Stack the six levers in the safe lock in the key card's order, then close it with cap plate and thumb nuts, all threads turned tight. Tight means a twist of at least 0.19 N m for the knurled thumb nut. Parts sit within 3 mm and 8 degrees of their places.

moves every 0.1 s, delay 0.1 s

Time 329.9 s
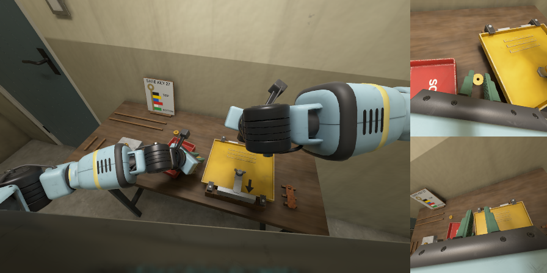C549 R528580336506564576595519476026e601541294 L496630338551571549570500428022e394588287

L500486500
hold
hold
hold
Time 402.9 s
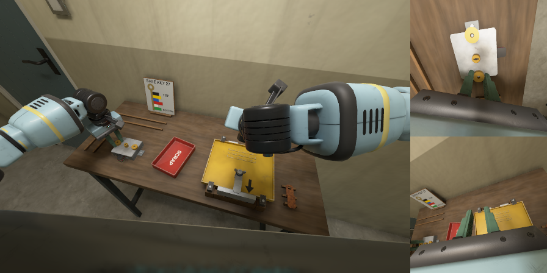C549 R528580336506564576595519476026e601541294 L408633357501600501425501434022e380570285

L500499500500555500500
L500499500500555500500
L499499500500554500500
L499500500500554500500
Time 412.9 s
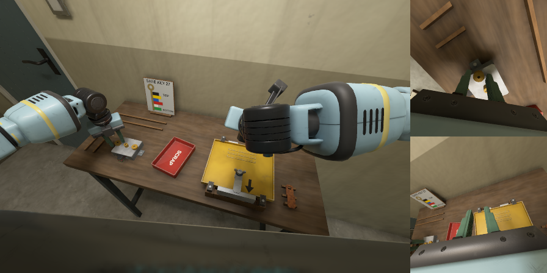C549 R528580336506564576595519476026e601541294 L408633357500600501585499552033e379564287

hold
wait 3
L500501500
hold
hold
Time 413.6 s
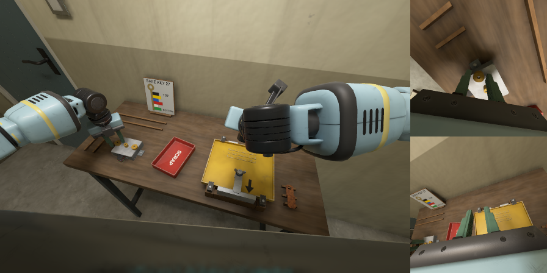C549 R528580336506564576595519476026e601541294 L408633357500600501585499552033e379564287

hold
L500489500501500501500
L501479498503500501500
L501476493508500502500
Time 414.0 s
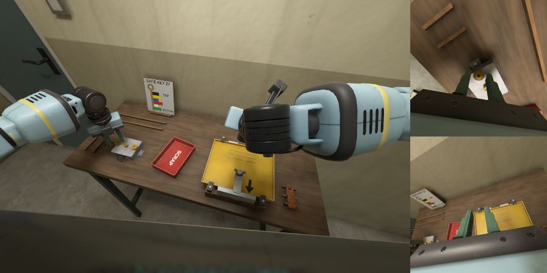C549 R528580336506564576595519476026e601541294 L408629357499600503586499552033e377562285

L502478488514500503526
L503478486517500504500
L504479484517500504500
L504479484517500504500
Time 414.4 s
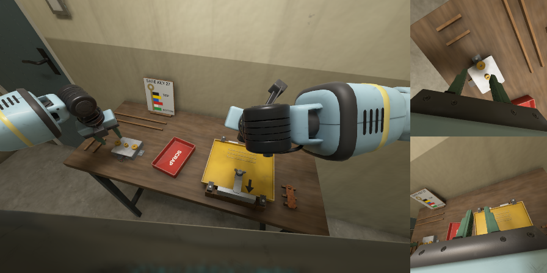C549 R528580336506564576595519476026e601541294 L410619351494596526586492551059e367558275

L504479485517500504500
L504479485517500503500
L503480485517500503500
L503481487515500503500
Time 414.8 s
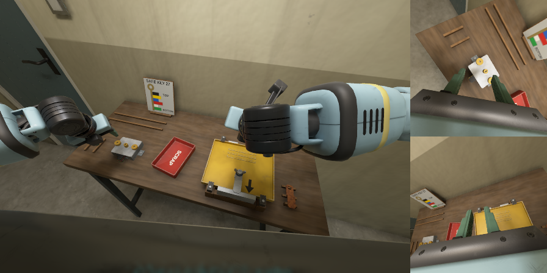C549 R528580336506564576595519476026e601541294 L411610344489585551586483548059e361555264

L503484489512500503500
L502489492508500502500
L501493495505500501500
L500497498503500501500
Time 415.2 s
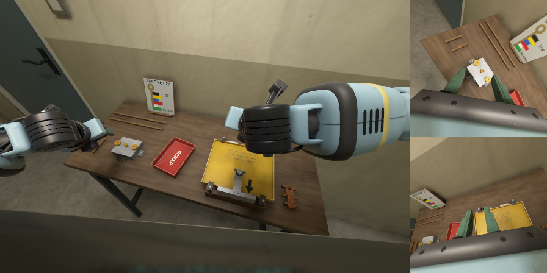C549 R528580336506564576595519476026e601541294 L412604340486577562587479545059e359553259

hold
hold
hold
hold
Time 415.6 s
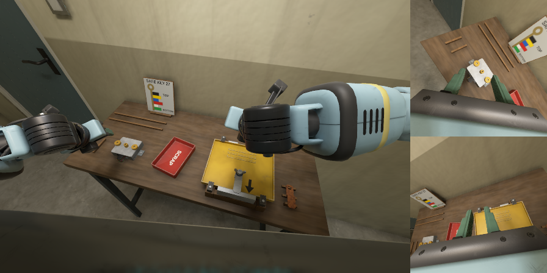C549 R528580336506564576595519476026e601541294 L412604340486576563587479545059e359553259

hold
hold
hold
hold
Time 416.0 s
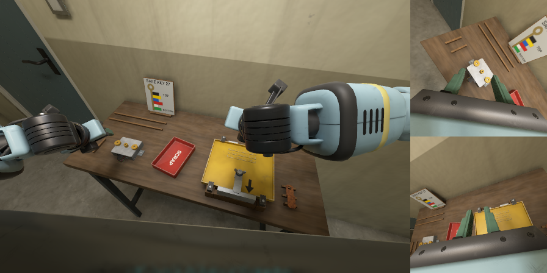C549 R528580336506564576595519476026e601541294 L412604340486576563587479545059e359553259

hold
hold
hold
hold
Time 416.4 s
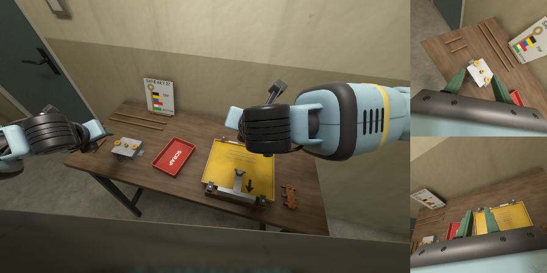C549 R528580336506564576595519476026e601541294 L412604340486576563587479545059e359553259

done
